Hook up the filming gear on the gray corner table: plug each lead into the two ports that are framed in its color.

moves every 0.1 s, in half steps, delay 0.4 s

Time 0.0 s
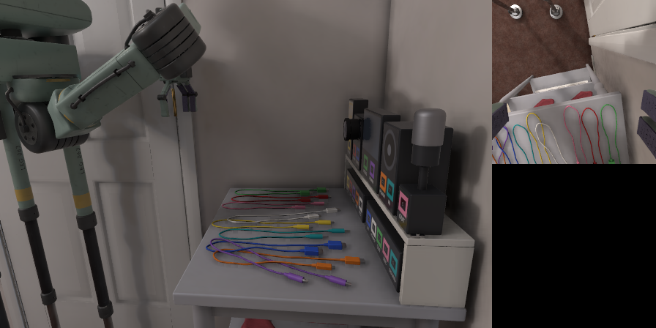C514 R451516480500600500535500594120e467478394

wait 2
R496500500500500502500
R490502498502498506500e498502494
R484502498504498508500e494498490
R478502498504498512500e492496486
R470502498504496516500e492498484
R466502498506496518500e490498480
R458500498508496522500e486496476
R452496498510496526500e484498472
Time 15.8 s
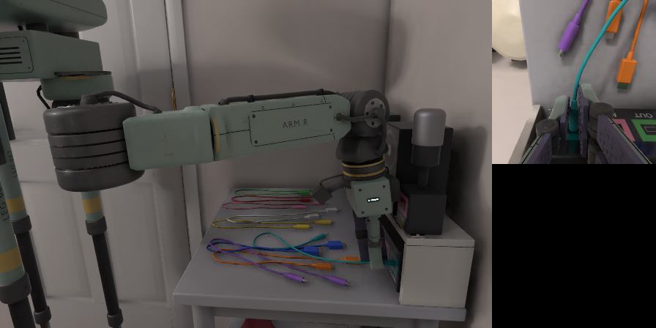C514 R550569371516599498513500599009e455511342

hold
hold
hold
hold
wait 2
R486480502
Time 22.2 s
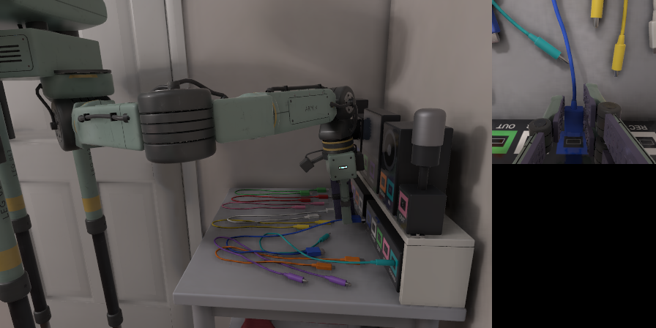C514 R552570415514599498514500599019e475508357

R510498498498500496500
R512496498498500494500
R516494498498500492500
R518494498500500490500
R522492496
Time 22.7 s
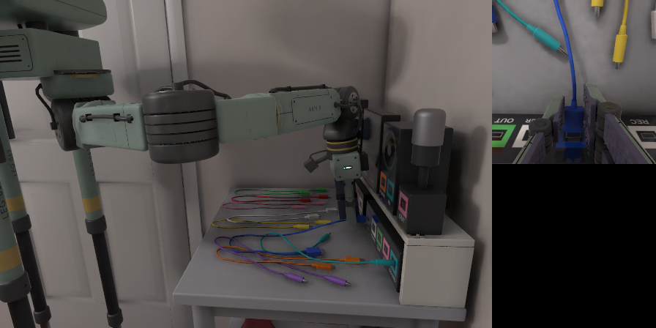C514 R554569415514599498514500599019e476508358

R524492496
R500502500500500500500
hold
hold
hold
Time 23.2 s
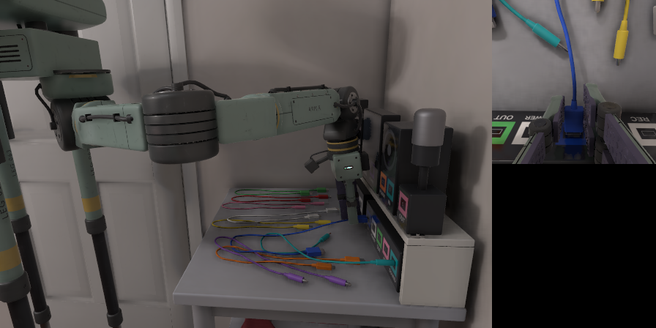C514 R556569415515599498514500599019e477509358

hold
hold
R500500500500500500500
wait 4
R500500500500500500510
R500500500500500500508
hold
hold
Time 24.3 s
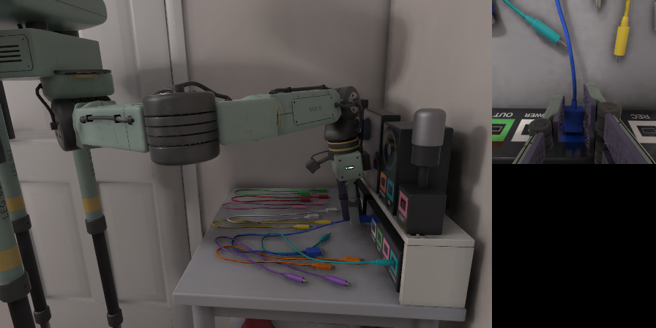C514 R556569414516599498514500599019e477509358

R490486502500500502500
R476468504
R458454510500498502500
R438448520500494504500e480472484
R446460546500488504500e498474500
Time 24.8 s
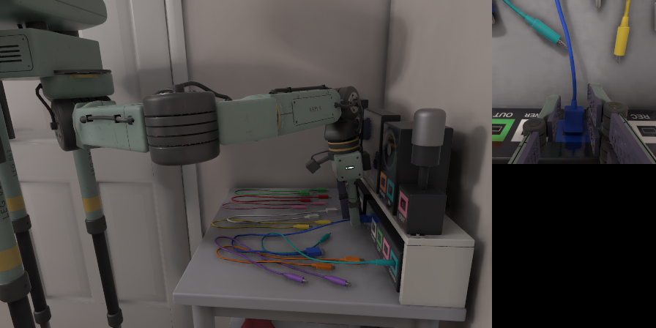C514 R556569414516599498514500599027e477509358

R476482576500484506500e530484532
R503502598502482508500e556498558
R515510602500482508500e562504570
R517508590500486506500e554506568
R512506572500490504500e540502556
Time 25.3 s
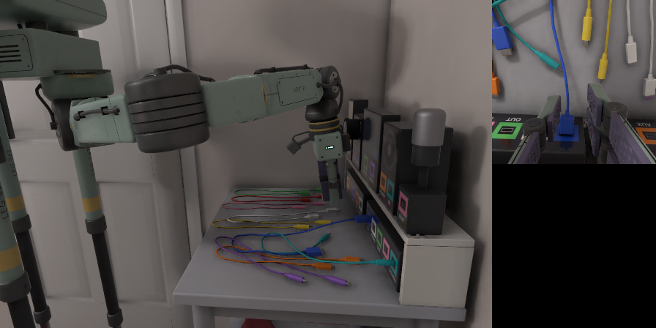C514 R544559420514599498509500600027e474503356

R508506544500494502500
R504502518
hold
hold
R500500500
